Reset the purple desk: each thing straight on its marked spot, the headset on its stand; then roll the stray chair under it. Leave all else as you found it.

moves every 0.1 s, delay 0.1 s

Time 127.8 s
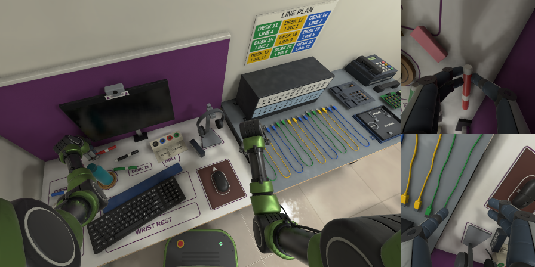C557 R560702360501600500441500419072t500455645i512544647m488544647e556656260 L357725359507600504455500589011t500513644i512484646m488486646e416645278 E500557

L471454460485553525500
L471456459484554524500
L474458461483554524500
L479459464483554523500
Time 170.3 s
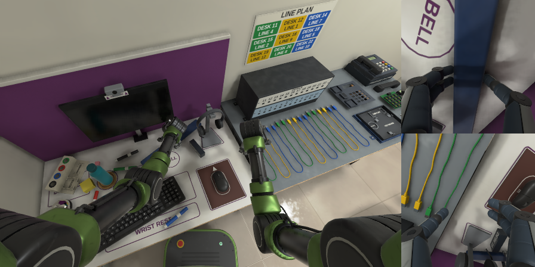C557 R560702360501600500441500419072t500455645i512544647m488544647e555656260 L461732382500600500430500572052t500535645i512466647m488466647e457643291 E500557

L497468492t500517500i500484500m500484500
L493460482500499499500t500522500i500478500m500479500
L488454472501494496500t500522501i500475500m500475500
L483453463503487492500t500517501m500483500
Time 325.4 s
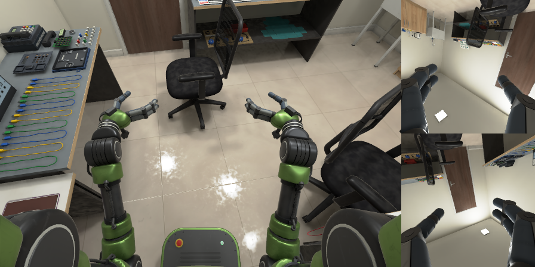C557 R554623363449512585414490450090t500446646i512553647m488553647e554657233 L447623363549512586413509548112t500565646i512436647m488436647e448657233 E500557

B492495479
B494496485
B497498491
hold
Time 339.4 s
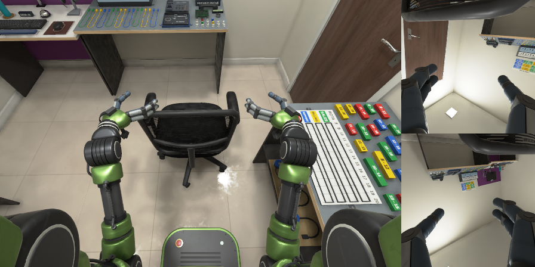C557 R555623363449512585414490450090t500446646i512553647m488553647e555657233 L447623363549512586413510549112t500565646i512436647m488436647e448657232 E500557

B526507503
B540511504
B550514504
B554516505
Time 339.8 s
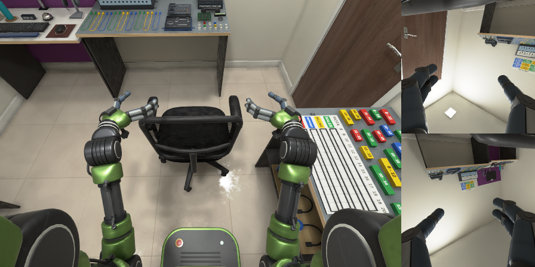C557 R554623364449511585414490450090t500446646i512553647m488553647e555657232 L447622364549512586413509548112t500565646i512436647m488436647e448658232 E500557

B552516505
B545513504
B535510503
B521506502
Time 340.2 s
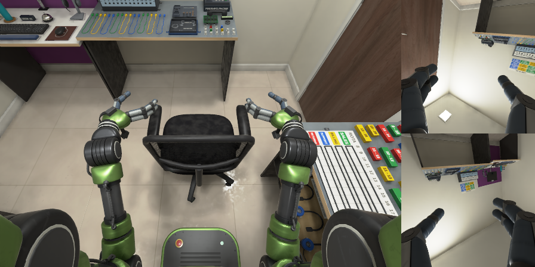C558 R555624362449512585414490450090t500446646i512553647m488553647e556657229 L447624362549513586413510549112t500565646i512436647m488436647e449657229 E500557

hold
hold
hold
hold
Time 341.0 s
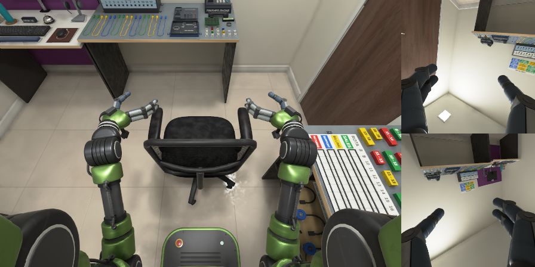C557 R555623363449512585414490450090t500446646i512553647m488553647e555657232 L447623363549512586413510548112t500565646i512436647m488436647e448657232 E500557

hold
hold
hold
hold
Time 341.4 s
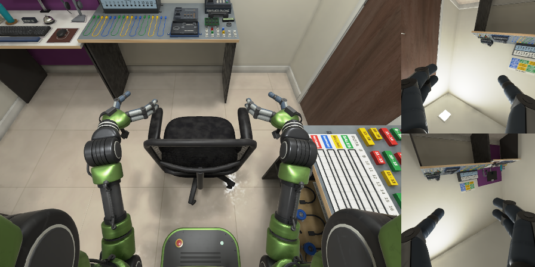C557 R555623363449512585414490450090t500446646i512553647m488553647e555657233 L447623363549512586413510548112t500565646i512436647m488436647e448657233 E500557

R502500500499498511500t500507500i500494500m500494500 L497498501499497489500t500493500i500507500m500507500
R505500500497495524500t500512500i500489500m500489500 L494496502498494477500t500488500i500512500m500512500
R510500501495493538500t500510500i500489500m500489500 L486492505496490462500t500488500i500512500m500512500
R515500502494491547500t500504500i500498500m500497500 L480488508495486453500t500489500i500512500m500512500
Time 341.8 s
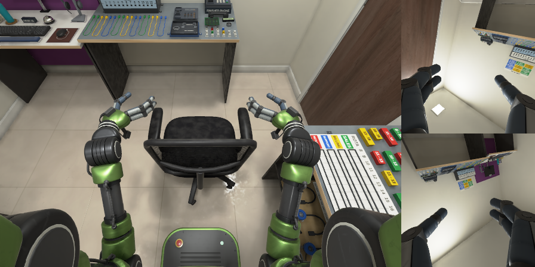C557 R556623364444502583421469447071t500456646i512544647m488544647e555658234 L445622364546503589415530543091t500555646i512447647m488446647e448657233 E500557

R519502503493491553500t500502500i500498500m500498500 L475487510493482447500t500488500i500512500m500512500
R522504503493491557500t500504500i500497500m500498500 L473489511492479445500t500497500i500502500m500502500
R523505503492491558500t500508499i500493499m500493499 L475492509491477445500t500490500i500508500m500508500
R524507502492492558500t500502500i500499500m500499500 L477496507491475446500t500499500i500501500m500501500
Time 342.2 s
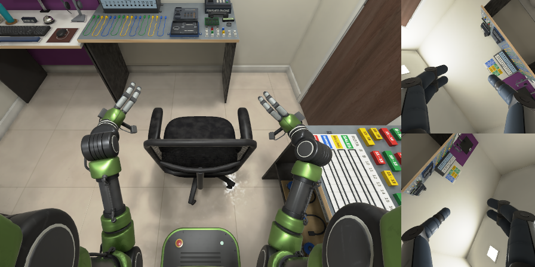C557 R562624365443475578456429445066t500459646i512542647m488542647e554658237 L437618367525490596438575524075t500546646i512455647m488454647e447658237 E500557

R524510502492492557500t500497500 L481502503490473447500t500491499i500508500m500508500
R523514502492492557500i500502500m500502500 L484508501488472447500t500499500i500501500m500501500
R522518501493491557500 L488513498487471448500t500492499i500506499m500506499
R521522501493491558500t500499500 L491518496486471449500t500502500i500499500m500499500
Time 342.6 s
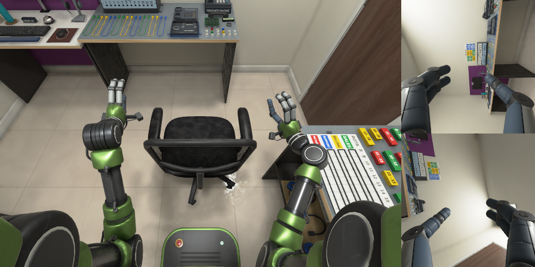C557 R570627366463449578518414452066t500458645i512541647m488541647e555658239 L430619369488497599493600502063t500540645i512460647m488460647e446658245 E500557

R519528500494490558500 L495524493485470450500
R517534499494490558500 L497528491484470450500
R514542497495489557500 L499532489483469450500
R513551495496490557500 L501535488482470451500
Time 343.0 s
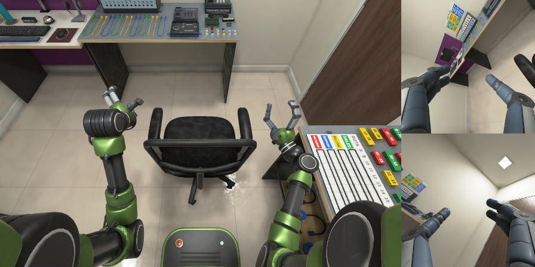C557 R578637366493440580575444464066t500458645i512541647m488541646e555658239 L427629367462530588552585493065t500541645i512459647m488459647e445657256 E500557

R510562492497490556500 L502537486481470451500
R507571490496492555500 L503540485481470451500
R504577488494493551500 L503542484480470451500
R501578486490495547500 L504543483480470451500
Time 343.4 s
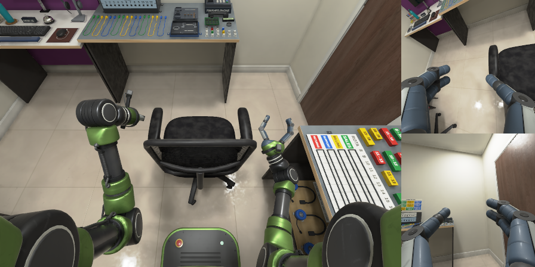C557 R582659364522450584597503476066t500458645i512541647m488541646e555658238 L428643362464570562591541506065t500542645i512459647m488459647e443656263 E500557

R498577483483495544500 L504544482479471451500
R496573480476494543500 L504546480479471451500
R495564479470492543500 L504547479479472451500
R495552479468490543500 L503547478479472451500
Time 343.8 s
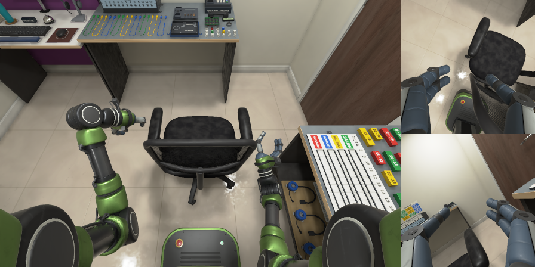C557 R581690358534492594582552475066t500458645i512541647m488541646e553657232 L431662354503595531590484540065t500542645i512459647m488459647e439656260 E500557

R496536481469490541500 L502546479478473450500
R497524483471490539500 L501545479477474450500
R498514486474491536500 L499542479477476450500
R499507487476491536500 L496538479477477450500
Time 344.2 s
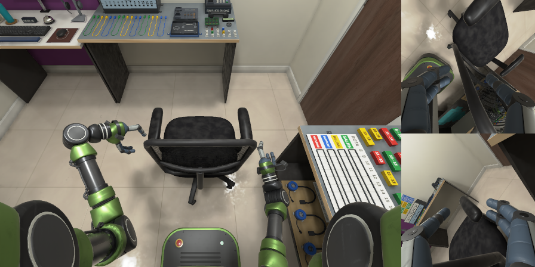C557 R580701352514538591555573461066t500458645i512541647m488541646e548656224 L433677347552584514552455573065t500542645i512459647m488459647e439657255 E500557

R499502487477491536500 L493532480477479450500
R500497487477491538500 L491526481477481449500
R500493487476490541500 L489519482477483448500
R499489486475489544500 L489512485478485449500
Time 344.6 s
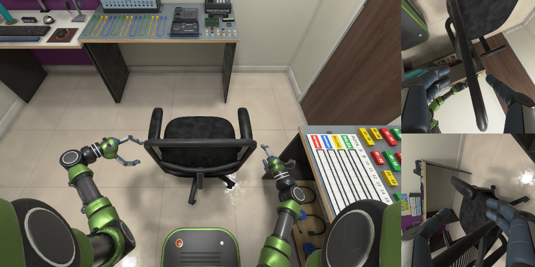C557 R579702348487559580531579447066t500458645i512541647m488541646e546656226 L431686341586549513510458590065t500542645i512459647m488459647e438657253 E500557

R499485485475488548500 L495504489481488454500
R498482485474488550500 L503499493485492463500
R497479486474487552500 L514496497491495477500
R495477487475487553500 L521497501495498489500
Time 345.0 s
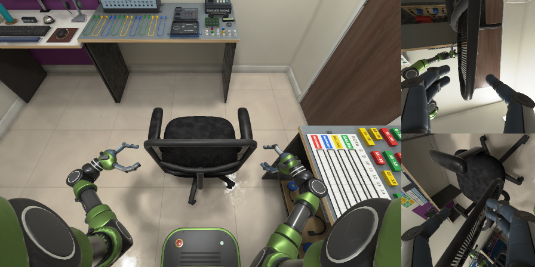C557 R577696342437557553494564423066t500458645i512541647m488541646e553658239 L431686338598499521480484597065t500542645i512459647m488459647e436657253 E500557

R492476488476486553500 L518498502
R489477490477486552500 L510499501500500500500
R487481494479487547500
R485487497483489539500
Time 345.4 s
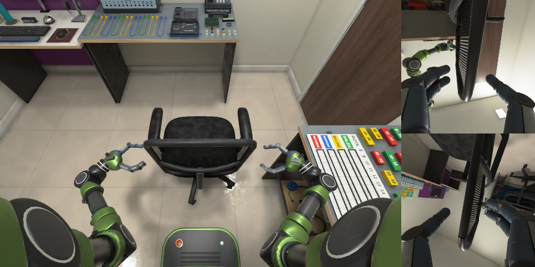C557 R573688338406518528478530407066t500458645i512541647m488541646e562658249 L435686338598497521479486597065t500542645i512459647m488459647e438657251 E500557

R482492500489492526500
R480496502494495515500
R485498502
R492499501
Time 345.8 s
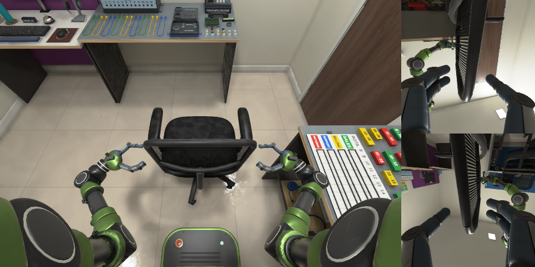C557 R566685339402497520480515403066t500458645i512541647m488541646e564657251 L435686338598497521479485597065t500542645i512459647m488459647e438657251 E500557

hold
hold
hold
R490499501t500505500i500495500m500495500 L510499501t500495500i500505500m500505500
R479499504 L520498503
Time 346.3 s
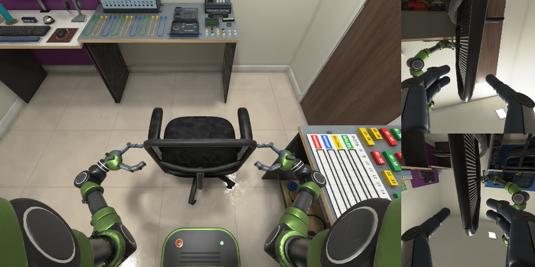C557 R566685339402497520480515403066t500458645i512541647m488541646e564657251 L435686338598497521479485597065t500542645i512459647m488459647e438657251 E500557

R471498505t500505500i500495500m500495500 L529498505t500495500i500505500m500505500
R471499505t500505500i500495500m500495500 L530498505t500495500i500505500m500505500
R475499504t500505500i500495500m500495500 L526499504t500495500i500505500m500505500
R480499503t500505500i500495500m500495500 L520499503t500495500i500505500m500505500
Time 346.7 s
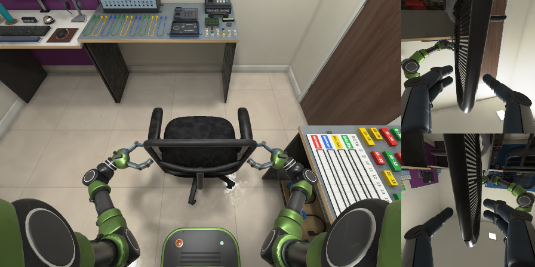C557 R557685341402497520480515403053t500464645i512535647m488535646e561658248 L444685340598497521479485597053t500535645i512465647m488465647e442658248 E500557

R487499502t500505500i500495500m500495500 L512499501t500495500i500505500m500505500
Rt500505500i500495500m500495500 L506499500t500495500i500505500m500505500
Rt500505500i500495500m500495500 Lt500495500i500505500m500505500
Rt500505500i500495500m500495500 Lt500495500i500505500m500505500
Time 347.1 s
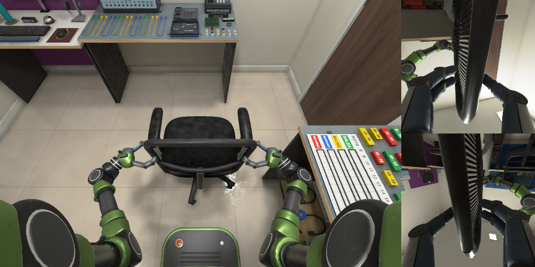C557 R553685342402497520480515403042t500470645i512529647m488529647e559658247 L448685341598497521479485597041t500529645i512471647m488471647e444658246 E500557

Rt500505500i500495500m500495500 Lt500495500i500505500m500505500
Rt500505500i500495500m500495500 Lt500495500i500505500m500505500
Rt500505500i500495500m500495500 Lt500501500i500505500m500505500
Rt500502500i500495500m500495500 Lt500501500i500505500m500505500
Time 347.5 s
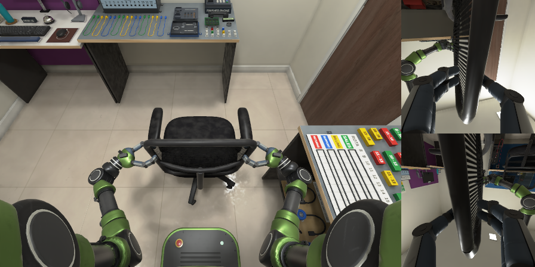C557 R553685342402497520480515403029t500476646i512523647m488523646e559658246 L449685341598497521479485597030t500525646i512478647m488478647e444658246 E500557

Rt500499500i500495500m500495500 Li500505500m500505500
Rt500499500i500495500m500495500 Li500505500m500505500
Ri500495500m500495500 Li500505500m500505500
Ri500495500m500495500 Li500505500m500505500
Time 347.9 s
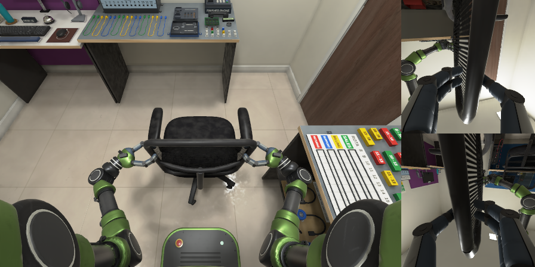C557 R553685342402497520480515403024t500476646i512517647m488517647e559658247 L449685341598497521479485597025t500526646i512484647m488483647e444658246 E500557

Ri500495500m500495500 Li500505500m500506500
Ri500495500m500495500 Li500505500m500506500
Ri500495500m500495500 Li500505500m500506500
Rt500502499i500498499m500499499 Lt500499499i500501499m500502499
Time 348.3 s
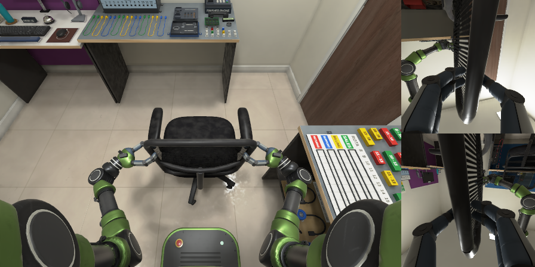C557 R553685342402497520480515403020t500475646i512513647m488512647e559658247 L449685341598497521479485597020t500526646i512488647m488489647e444658246 E500557

Rt500512496i500492497m500493497 Lt500489497i500507497m500507497
Rt500520492i500486493m500487494 Lt500480493i500513494m500513494
Rt500524490i500482491m500483492 Lt500476491i500518492m500517492
Rt500522491 Lt500478491m500518491
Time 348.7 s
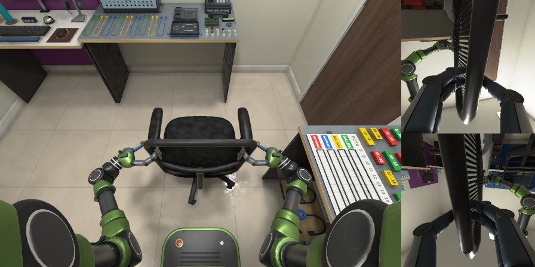C557 R552685342402497520480515403016t500478644i512512646m488511646e559658247 L449685341598497521479485597016t500523645i512489646m488490647e444658246 E500557

hold
Li500518492
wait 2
B504500504
B510500510
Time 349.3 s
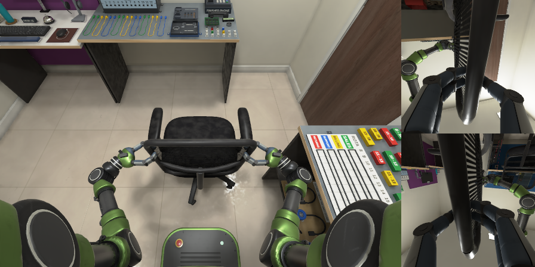C557 R552685342402497519481515403015t500479644i512511646m488511646e559658247 L449685341598497520480485597015t500522644i512490646m488490646e443658247 E500557

B517501518
Rt500517493i500479491m500481492 B523501524
B530502531
B536502536
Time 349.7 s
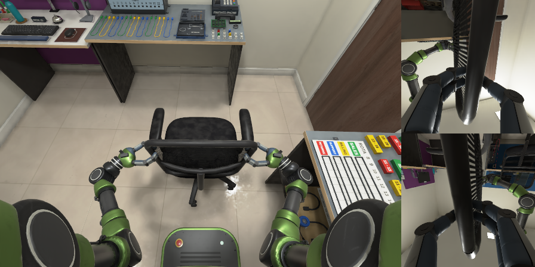C557 R552685342402497518481515403015t500482643i512514646m488513646e558658248 L449685342598498520480485597016t500522644i512489646m488490646e442658248 E500557

B541503542
B546503547
B550503551
B554503555
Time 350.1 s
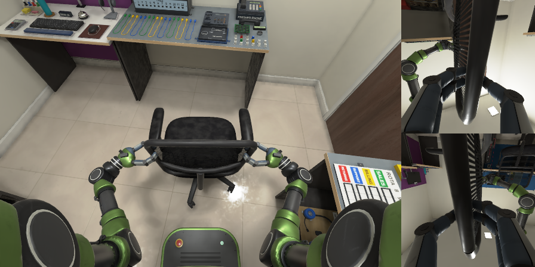C557 R552685342402497518481515403015t500482644i512514646m488513646e559658248 L449685342598497520480485597015t500523645i512490646m488490646e443658248 E500557

Rm500479491 B558504560
B561505564
B563505566
B565505568
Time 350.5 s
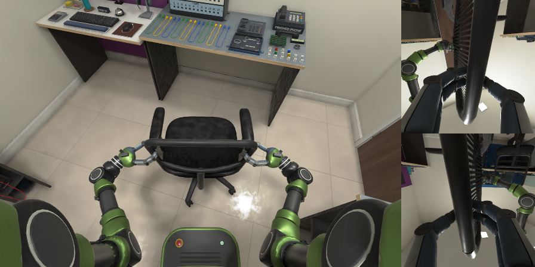C557 R552685341402497518481515403014t500482644i512514646m488513646e557658252 L449685342598498520480486597016t500524645i512491646m488492646e441658249 E500557

B567506569
B568506570
B568506570
B568505569
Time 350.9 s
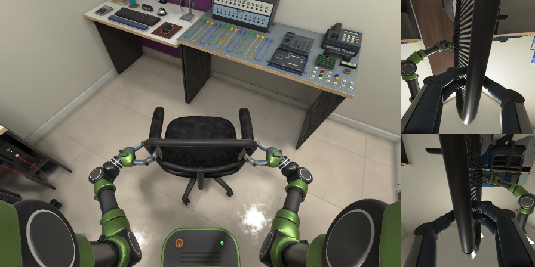C557 R552685341402497518481515403014t500481644i512513646m488512646e558658252 L449685342598498520480486597016t500524645i512491646m488492646e442658249 E500557

R498499500 B566505568
B564505566
Li500516493m500515493 B562505564
B560504561
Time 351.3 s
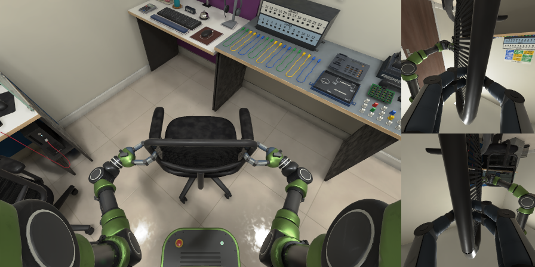C557 R552685341402497518481515403014t500481644i512513646m488512646e558658246 L449685341598498520480486597016t500524645i512491646m488492646e442658246 E500557

B556504558
B552504553
B547503548
B542502543
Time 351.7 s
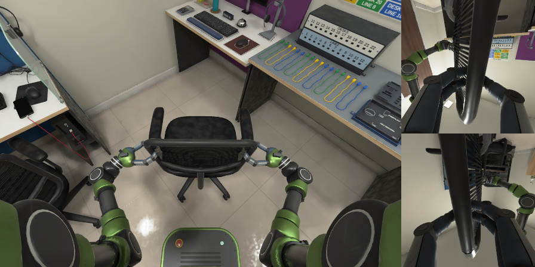C558 R552685341402497518481515403015t500480644i512512646m488511646e558658249 L449685341598497520480486597016t500524645i512491646m488491646e442658247 E500557

B537502538
B531501532
B525501526
B519500520
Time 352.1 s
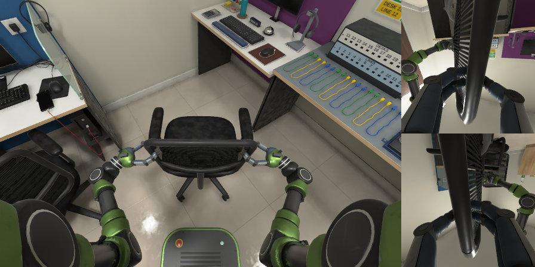C558 R552685341402497519481515403015t500480644i512512646m488511646e559658246 L449685341598497520480486597015t500524645i512491646m488491646e443658246 E500557

B513500513
B506500507
Ri500481491m500483492
hold
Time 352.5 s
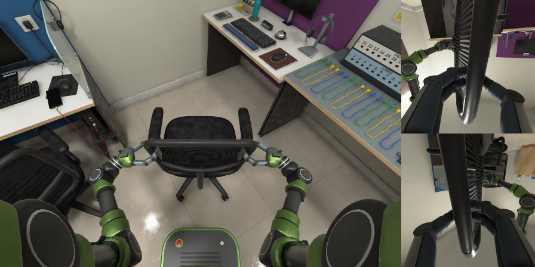C558 R552685341402497519481515403015t500479644i512512646m488511646e559658246 L449685340598497520480486597015t500524645i512491646m488491646e443658245 E500557

hold
hold
hold
R500500499500500500500 L500500499500500500500
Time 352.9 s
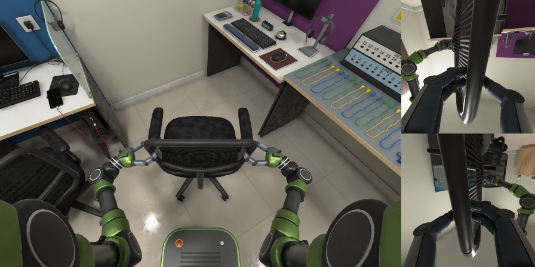C557 R552685342402497519481515403015t500479644i512511646m488511646e559658247 L449685341598497520480486597015t500523645i512490646m488491646e443658246 E500557

B503502499
B507504497
B511507495
Li500518491m500517492 B515509493
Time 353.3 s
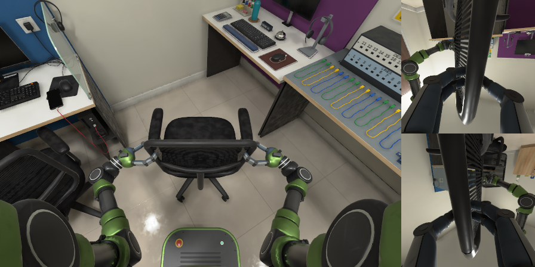C557 R552685342402497518482515403015t500480644i512512646m488511646e560658248 L449685341598498519481485597015t500522644i512489646m488490646e443658248 E500557

B520512491
L499500504 B525515489
R500500503 Lt500481493i500520491m500519492 B529517487
B532519485
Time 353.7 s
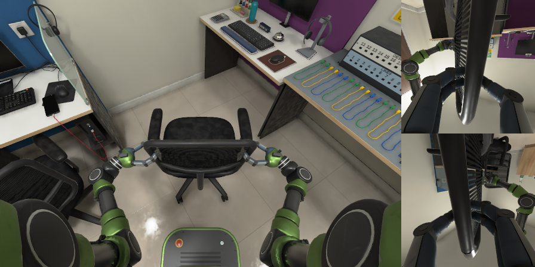C557 R552685342402498518482515403015t500479644i512511646m488511646e560658247 L449685341598497519481485597015t500521644i512488646m488489646e444658246 E500557

B536521483
B539524481
B543526480
B546528478
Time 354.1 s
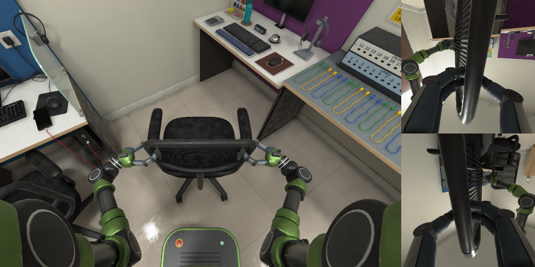C557 R552685342402498518482515403015t500479644i512511646m488511646e561658247 L449685341598497519481486597015t500521644i512489646m488489646e444658245 E500557

B549529477
B552531476
B555533475
B557534474
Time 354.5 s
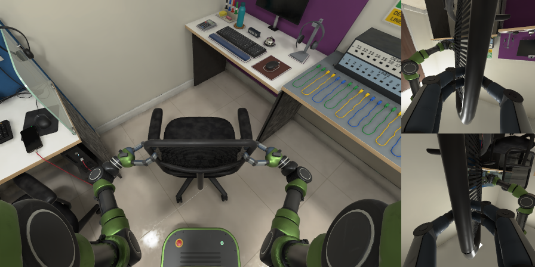C557 R552685342402498518482515403015t500479644i512511646m488511646e561658246 L449685341598497519481485597015t500521644i512489646m488489646e445658245 E500557

B559535473
B562537472
B564538471
B565539471
